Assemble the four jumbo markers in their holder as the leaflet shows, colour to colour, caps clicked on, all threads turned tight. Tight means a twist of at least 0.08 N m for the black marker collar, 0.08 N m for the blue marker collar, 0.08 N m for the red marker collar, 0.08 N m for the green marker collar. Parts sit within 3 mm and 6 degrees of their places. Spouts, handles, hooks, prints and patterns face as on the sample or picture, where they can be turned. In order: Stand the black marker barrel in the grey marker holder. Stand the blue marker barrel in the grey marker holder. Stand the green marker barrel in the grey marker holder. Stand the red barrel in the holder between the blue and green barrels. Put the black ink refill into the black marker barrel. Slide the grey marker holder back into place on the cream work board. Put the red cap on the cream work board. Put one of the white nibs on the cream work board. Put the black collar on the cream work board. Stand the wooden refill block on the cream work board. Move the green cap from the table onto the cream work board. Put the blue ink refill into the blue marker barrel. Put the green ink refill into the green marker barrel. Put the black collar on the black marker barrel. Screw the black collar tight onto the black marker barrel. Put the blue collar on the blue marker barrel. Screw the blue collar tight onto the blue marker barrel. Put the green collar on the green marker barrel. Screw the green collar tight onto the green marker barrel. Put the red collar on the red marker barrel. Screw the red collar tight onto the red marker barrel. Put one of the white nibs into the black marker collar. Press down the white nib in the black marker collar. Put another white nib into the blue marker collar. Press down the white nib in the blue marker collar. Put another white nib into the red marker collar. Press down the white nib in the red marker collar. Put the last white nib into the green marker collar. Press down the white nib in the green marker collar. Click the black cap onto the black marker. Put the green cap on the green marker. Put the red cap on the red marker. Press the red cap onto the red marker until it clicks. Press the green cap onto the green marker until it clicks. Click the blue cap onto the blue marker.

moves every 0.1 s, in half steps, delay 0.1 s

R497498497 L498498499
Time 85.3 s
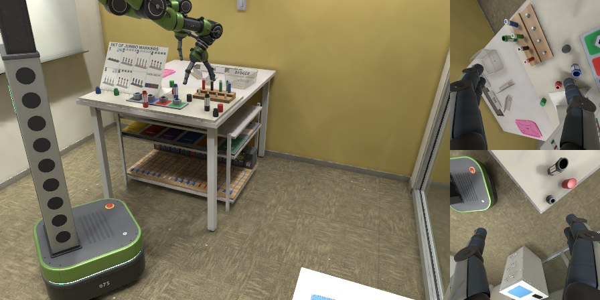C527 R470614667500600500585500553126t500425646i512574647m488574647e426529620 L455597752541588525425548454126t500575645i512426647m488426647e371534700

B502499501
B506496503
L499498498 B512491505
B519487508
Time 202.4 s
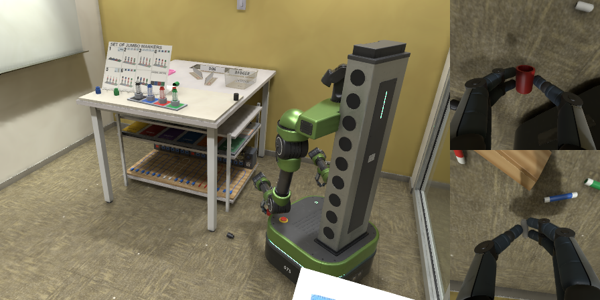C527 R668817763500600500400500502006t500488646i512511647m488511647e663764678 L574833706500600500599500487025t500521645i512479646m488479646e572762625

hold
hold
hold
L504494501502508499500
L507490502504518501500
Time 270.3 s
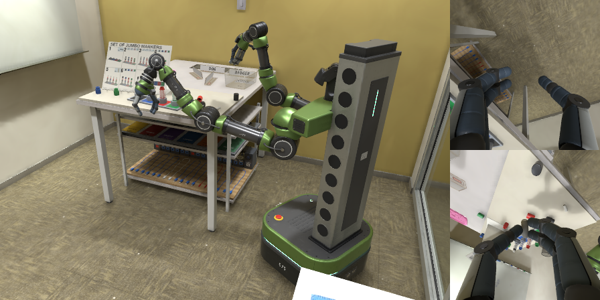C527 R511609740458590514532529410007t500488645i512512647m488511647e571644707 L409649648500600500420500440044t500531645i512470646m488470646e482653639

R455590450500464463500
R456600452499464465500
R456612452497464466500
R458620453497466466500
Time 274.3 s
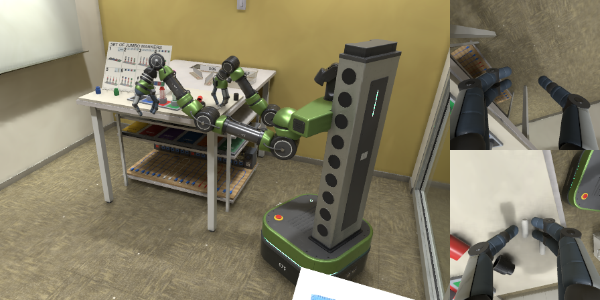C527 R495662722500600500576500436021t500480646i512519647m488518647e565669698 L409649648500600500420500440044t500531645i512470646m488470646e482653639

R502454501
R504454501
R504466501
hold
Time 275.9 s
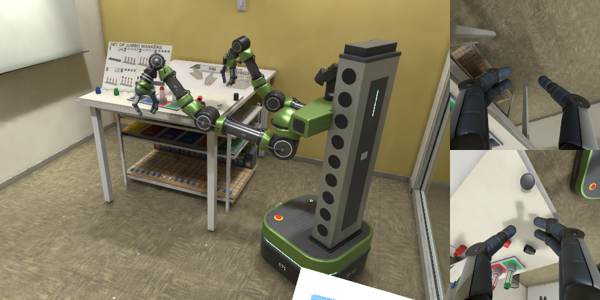C527 R506635740488599504560510420029t500477646i512522647m488522647e569652707 L409649648500600500420500440044t500531645i512470646m488470646e482653639

R579420601503540520500
R582422602504542522500
R584430601504542522500
R586434603506542521500
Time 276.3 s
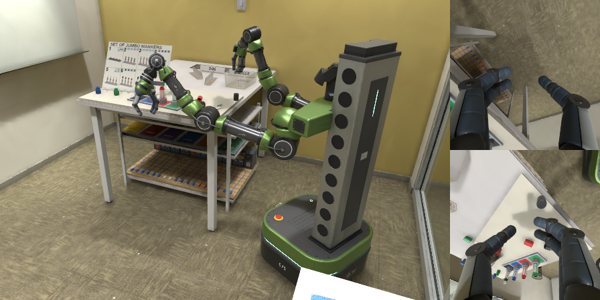C527 R518622757478597510538518409029t500477646i512522647m488522647e574647716 L409649648500600500420500440044t500531645i512470646m488470646e482653639

R588442600506544523500
R588448600506544523500
R587456598504544524500
R585464599504544524500
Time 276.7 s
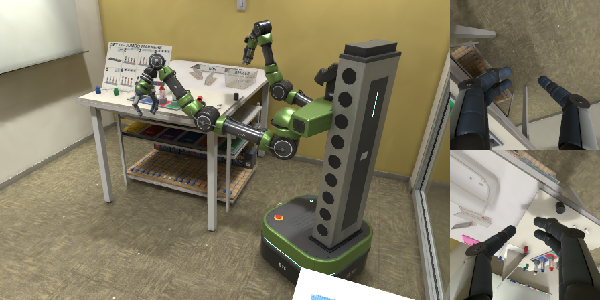C527 R532612774469593519512524404029t500476646i512522647m488522647e581643726 L409649648500600500420500440044t500531645i512470646m488470646e482653639

R585474597504544524500
R583482598504546524500
R581490598504546524500
R581496598504544524500
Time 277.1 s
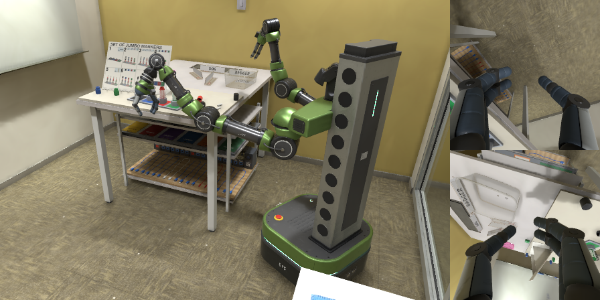C527 R546608790463588530484526405029t500476646i512522647m488522647e587643735 L409649648500600500420500440044t500531645i512470646m488470646e482653639

R578506597504544524500
R578514597503544524500
R577526597503544524500
R577534597503544524500
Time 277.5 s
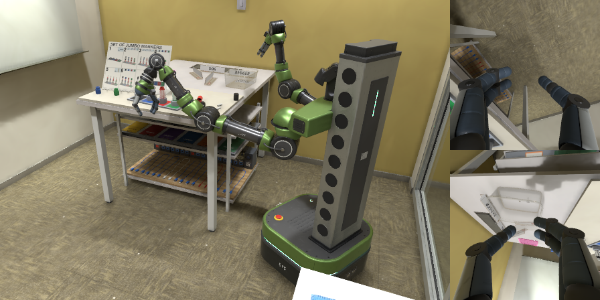C527 R558609806461582541458524413029t500476646i512522647m488522647e594647744 L409649648500600500420500440044t500531645i512470646m488470646e482653639

R575544598503544524500
R575552598501544527500
R572566596501544527500
R572576596499542527500
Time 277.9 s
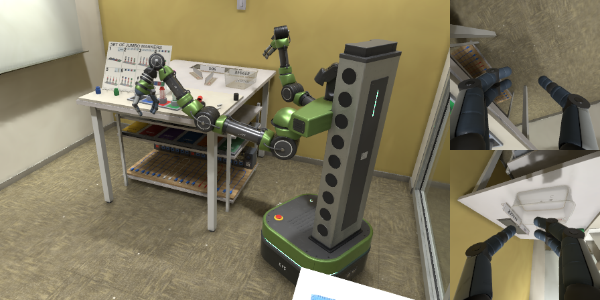C527 R571616823461576552434517426029t500476646i512522647m488522647e601654752 L409649648500600500420500440044t500531645i512470646m488470646e482653639

R571586592499542525500
R570594589499542525500
R568602583499540525500
R565608578497538526500
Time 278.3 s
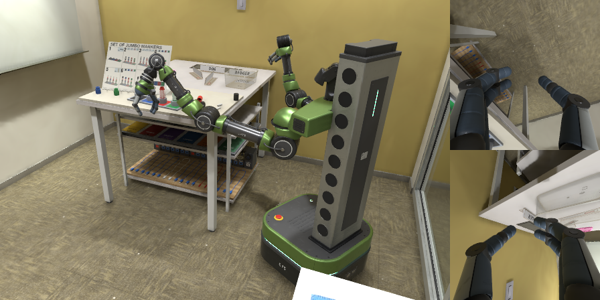C527 R582630838464570561417506444029t500476646i512522647m488522647e608666758 L409649648500600500420500440044t500531645i512470646m488470646e482653639

R563614570494536524500
R559620565494536524500
R557626557494534522500
R554630552494534522500
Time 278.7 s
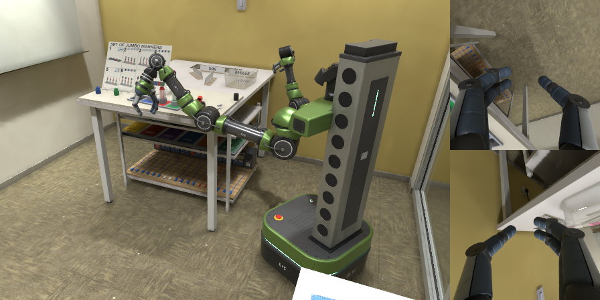C527 R592649850467567567408492463029t500476646i512522647m488522647e615679762 L409649648500600500420500440044t500531645i512470646m488470646e482653639

R551632544494532522500
R549634536492532523500
R547638528492530523500
R544640523490530524500
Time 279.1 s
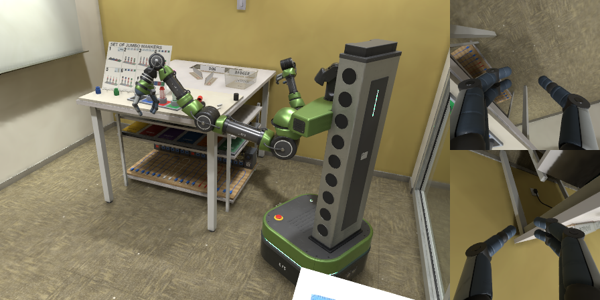C527 R601671857471565570404478481029t500476646i512522647m488522647e622693762 L409649648500600500420500440044t500531645i512470646m488470646e482653639

R542642516489528522500
R540642510489528522500
R536642503489528522500
R534644497489528522500
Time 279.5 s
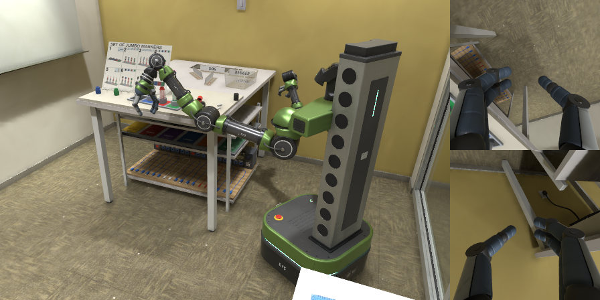C527 R607695859474566571406466498029t500476646i512522647m488522647e627707759 L409648648500600500420500440044t500531645i512470646m488470646e482653639

R530644490487528520500
R529644484487526520500
R527644478485526521500
R526644472485526521500
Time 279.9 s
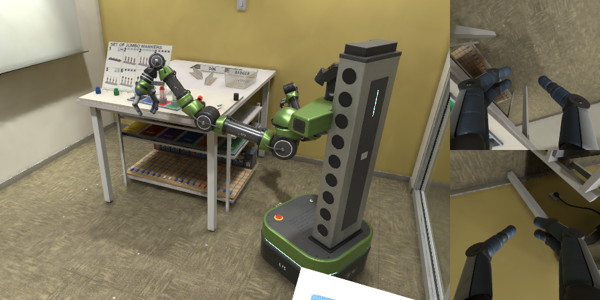C527 R612719858477567570412455515029t500476646i512522647m488522647e632719754 L409648648500600500420500440044t500531645i512470646m488470646e482653639

R522642465485528521500
R518640460483528521500
R516638454482526519500
R515638450482526519500
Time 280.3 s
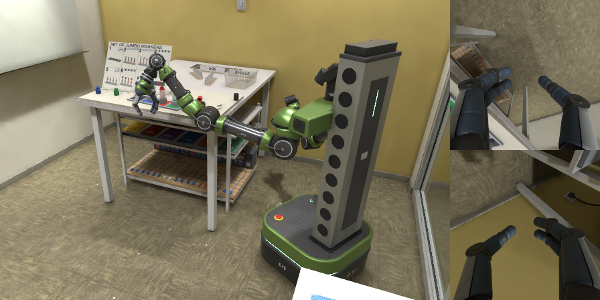C527 R616742852480571568422447532029t500476646i512522647m488522647e636730747 L409648648500600500420500440044t500531645i512470646m488470646e482653639

R511636443482526519500
R510634439481528520500
R509630433481528520500
R507628428478528518500
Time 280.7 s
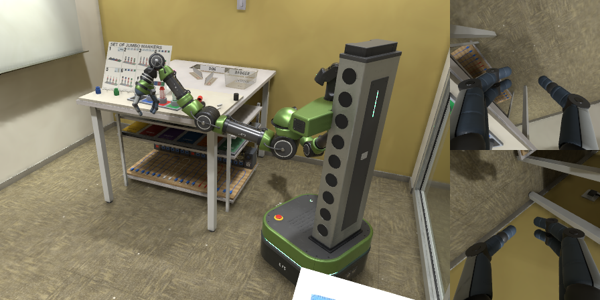C527 R617765843482575563434443549029t500476646i512522647m488522647e639739739 L409648648500600500420500440044t500531645i512470646m488470646e482653639

R504626422478528518500
R502622418478530517500
R499620413478530517500
R499610413477528515500
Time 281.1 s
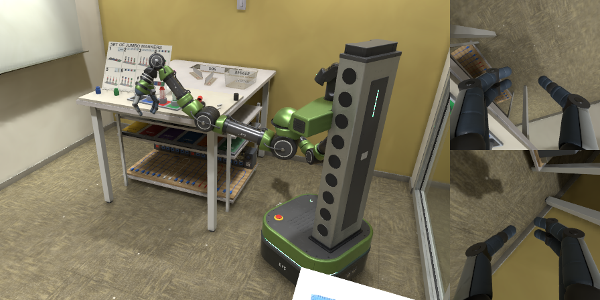C527 R618786830484580557449443565029t500476646i512522647m488522647e642746730 L409648648500600500420500440044t500531645i512470646m488470646e482653639

R499578436482520511500
hold
R501514487497504503500
hold
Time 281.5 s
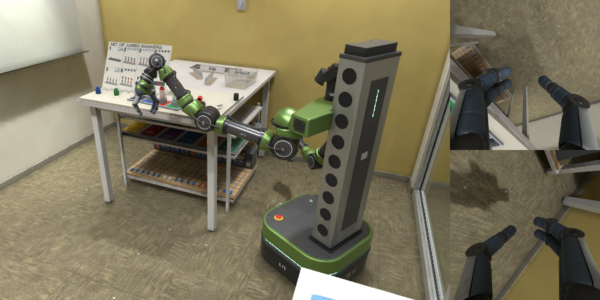C527 R617798820485584552460447575029t500476646i512522647m488522647e644751723 L409648648500600500420500440044t500531645i512470646m488470646e482653639

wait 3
R500498500
R498498501
hold
hold
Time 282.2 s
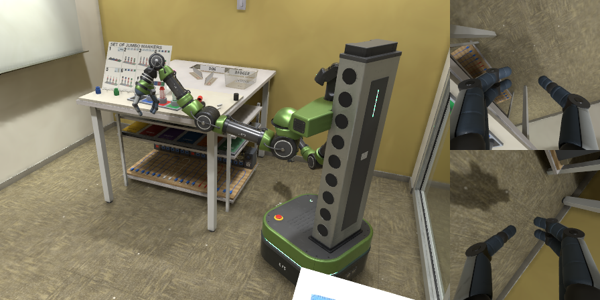C527 R617799820485584552461447575029t500476646i512522647m488522647e644751723 L409649648500600500420500440044t500531645i512470646m488470646e482653639

hold
R497534468491510505500
R497568435484522509500
R495594406477530513500
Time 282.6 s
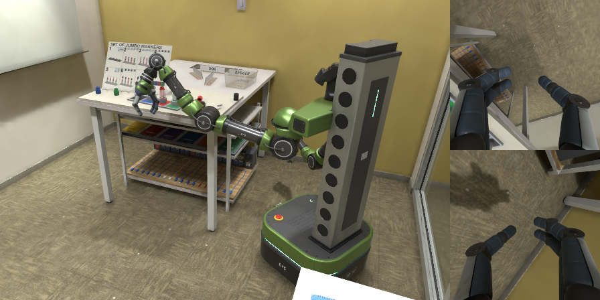C527 R617801818485585550463448577029t500476646i512522647m488522647e644751722 L409649648500600500420500440044t500531645i512470646m488470646e482653639

R494598396475534513500
R491596391472536512500
R490592387470536510500
R489586385469538508500
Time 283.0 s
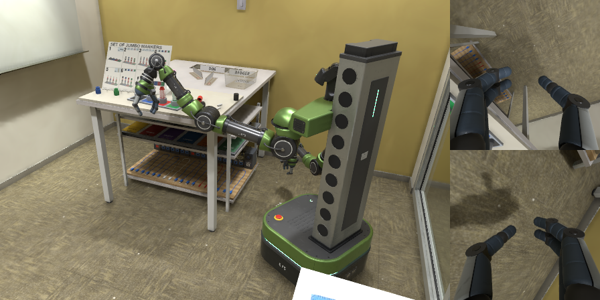C527 R615817801488591540483458589029t500476646i512522647m488522647e646756714 L409649648500600500420500440044t500531645i512470646m488470646e482653639

R491580384469538507500
R491574384468540505500
R491568384468540503500
R490562387469540500500
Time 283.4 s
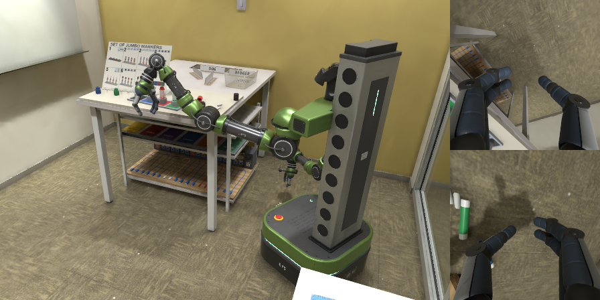C527 R613830782492596526505474596029t500476646i512522647m488522647e648759705 L409649648500600500420500440044t500531645i512470646m488470646e482653639

R491556392469540500500
R491548399470538498500
R493542407472534495500
R495536421476530494500
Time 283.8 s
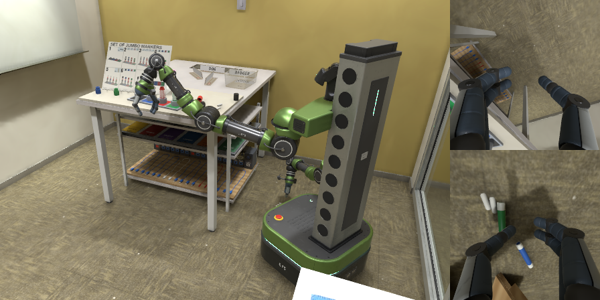C527 R611840764497599511527491596029t500476646i512522647m488522647e649761698 L409649648500600500420500440044t500531645i512470646m488470646e482653639

R497532435480526495500
R497520459
R499510480
hold
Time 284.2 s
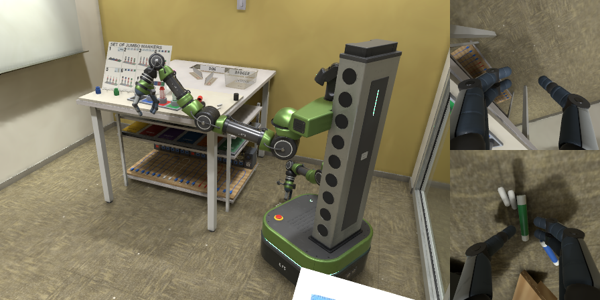C527 R611845754500600501539499592029t500476646i512522647m488522647e650762695 L409649648500600500420500440044t500531645i512470646m488470646e482653639

hold
hold
R500518500
R499536502
R499548502
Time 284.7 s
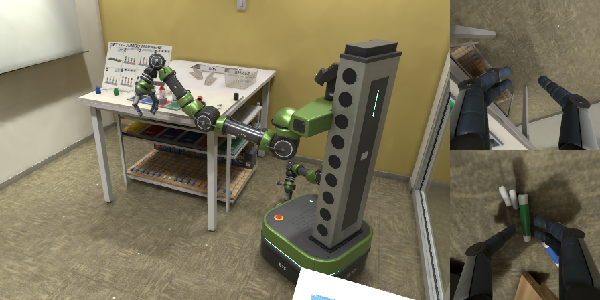C527 R611846753500600500540500592029t500476646i512522647m488522647e650762694 L409649648500600500420500440044t500531645i512470646m488470646e482653639

R499546502500500500500
R499530502
hold
hold
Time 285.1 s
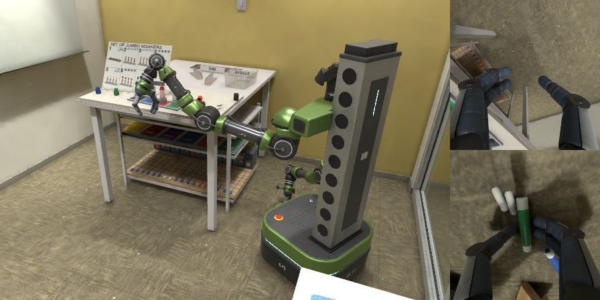C527 R610853754500600500540500592029t500476646i512522647m488522647e649761698 L409649648500600500420500440044t500531645i512470646m488470646e482653639

hold
R500500500
hold
Rt500505500i500494500m500495500
hold
Rt500505500m500495500
Rt500505500i500494500m500495500
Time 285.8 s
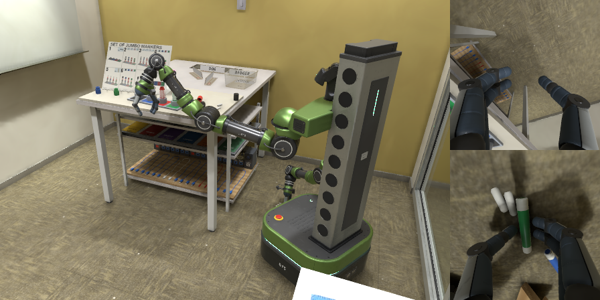C527 R610853754500600500539500592023t500480646i512519647m488520647e649761698 L409649648500600500420500440044t500531645i512470646m488470646e482653639

Rt500505500i500494500m500495500
Rt500505500i500494500m500495500
Rt500501500i500499500m500495500
Rt500503498i500497498m500498499
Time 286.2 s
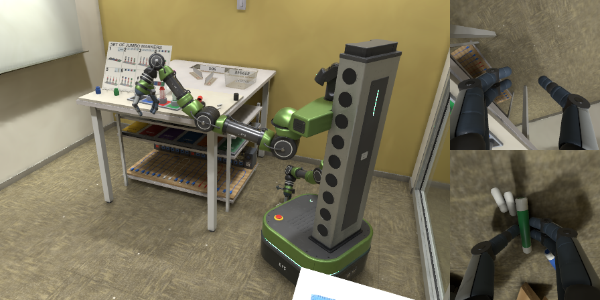C527 R610853754500600500540500592014t500484646i512515648m488515647e649761698 L409649648500600500420500440044t500531645i512470646m488470646e482653639

Rt500507497i500494497m500496498
Rt500510496i500492497m500495497
R500490500m500494497
R500474500
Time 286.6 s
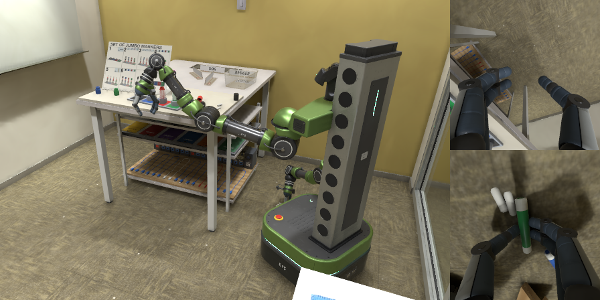C527 R610853754500600500540500592013t500484645i512514647m488514647e649761698 L409649648500600500420500440044t500531645i512470646m488470646e482653639

R501458504502498501500
R500448508507494502500m500494498
R501444518516490506500
R500446529525484510500
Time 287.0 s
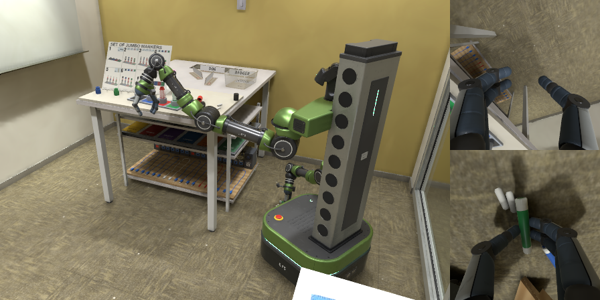C527 R610848754500600501539499592012t500485645i512514647m488514646e650762696 L409649648500600500420500440044t500531645i512470646m488470646e482653639

R499446540532478512500
R496442547537476513500
R495438549541474512500
R493432550542474511500
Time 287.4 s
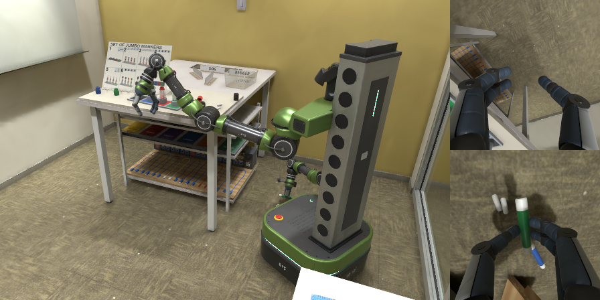C527 R610839760493598517529486595012t500485645i512514647m488514646e652763690 L409649648500600500420500440044t500531645i512470646m488470646e482653639

R491428550542474509500
R490422553543474507500
R487418551543476507500
R483412552543476505500
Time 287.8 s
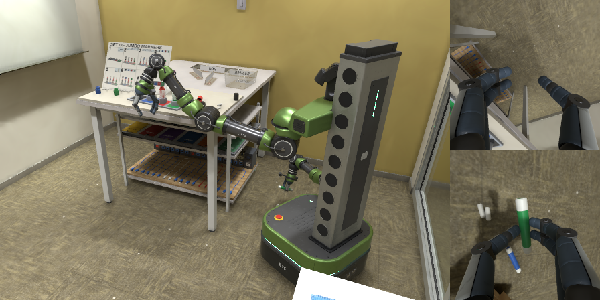C527 R609827769484591538516464592012t500485645i512514647m488514646e654763685 L409649648500600500420500440044t500531645i512470646m488470646e482653639

R483408550543476505500
R480404549544476502500
R478400548544476502500
R475394546546476500500
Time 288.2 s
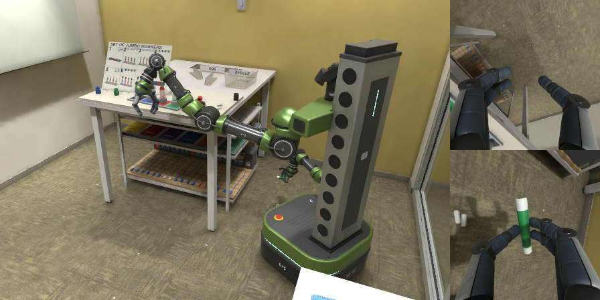C527 R606812778476579556505443582012t500485645i512514647m488514646e655764683 L409649648500600500420500440044t500531645i512470646m488470646e482653639

R473388545546476500500
R472384543546478500500
R469380540546478500500
R466376536546478500500
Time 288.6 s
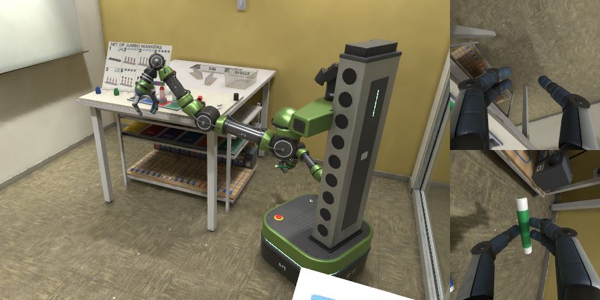C527 R601794786467563571495424565012t500485645i512514647m488514646e655764682 L409649648500600500420500440044t500531645i512470646m488470646e482653639

R463372531545478498500
R461368525545480498500
R460364519545480498500
R459364516545480498500
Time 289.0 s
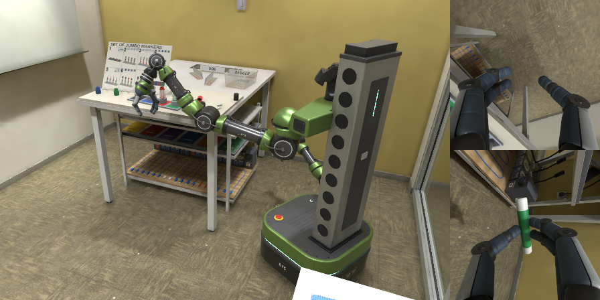C527 R595773792458544580487411543012t500485645i512514647m488514646e654763684 L409649648500600500420500440044t500531645i512470646m488470646e482653639

R457362510545480498500
R456362506543482499500
R454364498543482497500
R455364494541484497500
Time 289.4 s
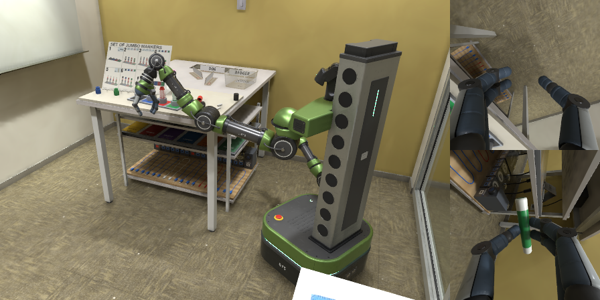C527 R588750794450524583481403517012t500485645i512514647m488514646e652763688 L409649648500600500420500440044t500531645i512470646m488470646e482653639

R453364486541484497500
R452364482541484499500
R450364476539484498500
R450366470539484498500
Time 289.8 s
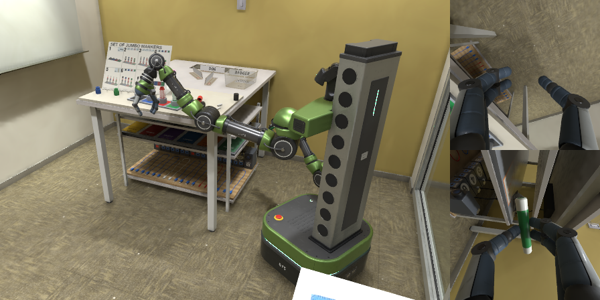C527 R580727793442507582479403493012t500485645i512514647m488514646e647762693 L409649648500600500420500440044t500531645i512470646m488470646e482653639

R449368466537484498500
R450372460536484496500
R448374454536484496500
R449374450536486496500
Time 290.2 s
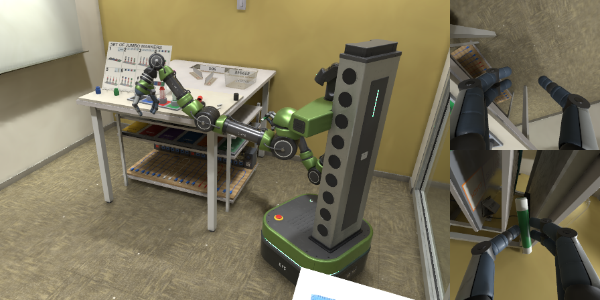C527 R571705788435491576478407471012t500485645i512514647m488514646e640760698 L409649648500600500420500440044t500531645i512470646m488470646e482653639

R447376444534486495500
R446378440534484495500
R445380434533484493500
R444384430533484491500
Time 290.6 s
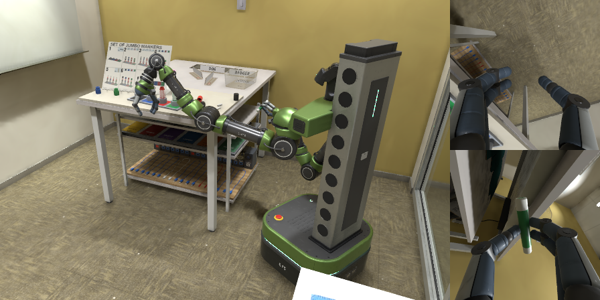C527 R561685779429480567478415451012t500485645i512514647m488514646e629756704 L409649648500600500420500440044t500531645i512470646m488470646e482653639

R442388427530484490500
R441392423530484488500
R440394419529484486500
R439398415531484483500
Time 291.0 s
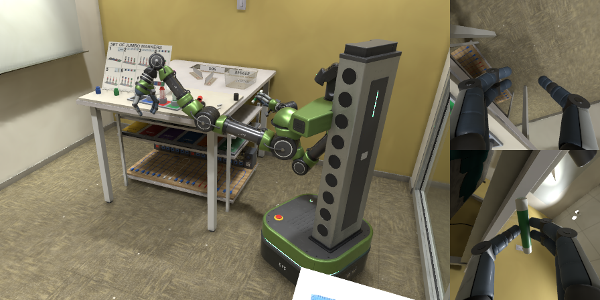C527 R551666767422473556479427435012t500485645i512514647m488514646e616749707 L409649648500600500420500440044t500531645i512470646m488470646e482653639

R436402412532484479500
R433408408531482477500
R431414407532482473500
R431422409531482469500
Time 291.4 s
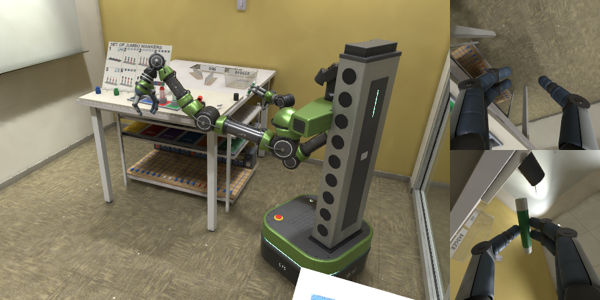C527 R540650753414474544477442422012t500485645i512514647m488514646e600738707 L409649648500600500420500440044t500531645i512470646m488470646e482653639

R434432412532482466500
R438440418530484465500
R441448423529484463500
R442456427529484463500
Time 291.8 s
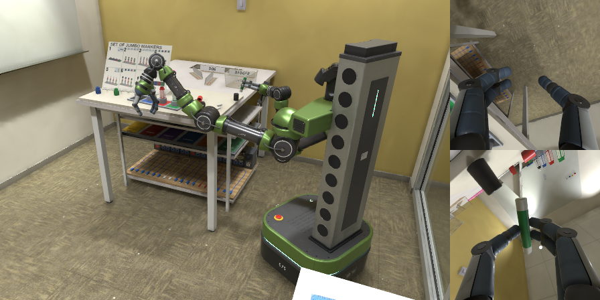C527 R528639738406485531477461411012t500485645i512514647m488514646e586725702 L409649648500600500420500440044t500531645i512470646m488470646e482653639

R446464432529484463500
R447470436529484463500
R450474439529484463500
R453478440527484463500
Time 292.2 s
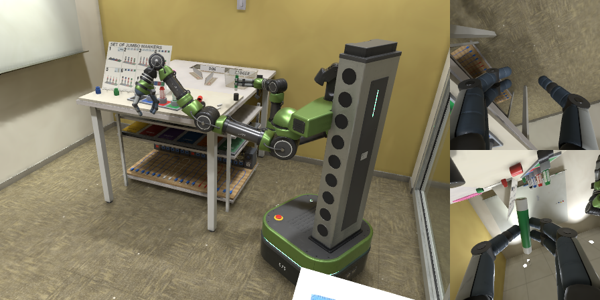C527 R518633727402502522478481404012t500485645i512514647m488514646e576714696 L409649648500600500420500440044t500531645i512470646m488470646e482653639

R463484454523486469500
R478490473
R492494488
hold
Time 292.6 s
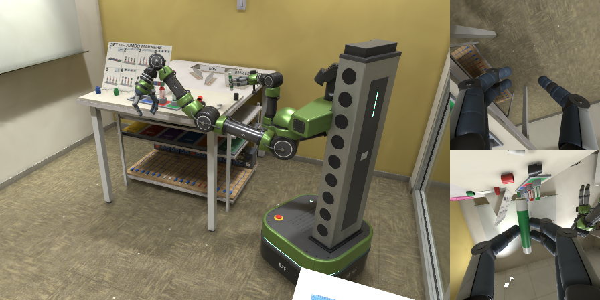C527 R511631718403518515484497401012t500485645i512514647m488514646e571705691 L409649648500600500420500440044t500531645i512470646m488470646e482653639

hold
R502498499500500500500
R499498498501498498500
R488496485509494487500
R476494471516488477500
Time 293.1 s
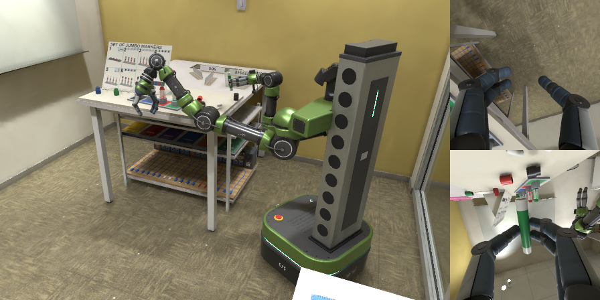C527 R510630718403520514485498401012t500485645i512514647m488514646e571705691 L409649648500600500420500440044t500531645i512470646m488470646e482653639

R464494460524484466500
R461496457525482464500
R461498457527482462500
R462500459525480464500t500508497i500491497
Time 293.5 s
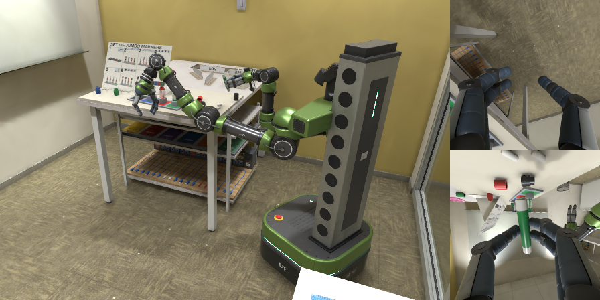C527 R504630712407536510495513401012t500485645i512514647m488514646e568698688 L409649648500600500420500440044t500531645i512470646m488470646e482653639

R464504460525480462500
R465508462525478462500
R466510466523478463500
R466512468523476463500
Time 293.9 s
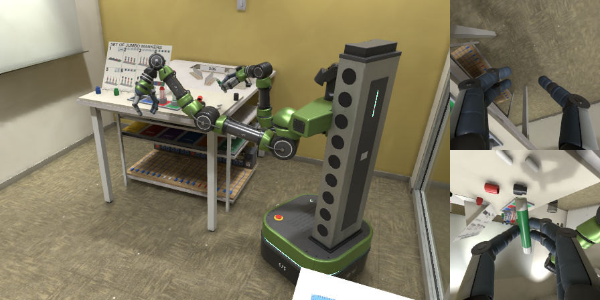C527 R498632705416554506510526404012t500485645i512514647m488514646e566690684 L409649648500600500420500440044t500531645i512470646m488470646e482653639

R469514469521476463500
R469516471521476463500
R470520473521476463500
R470522473519474464500
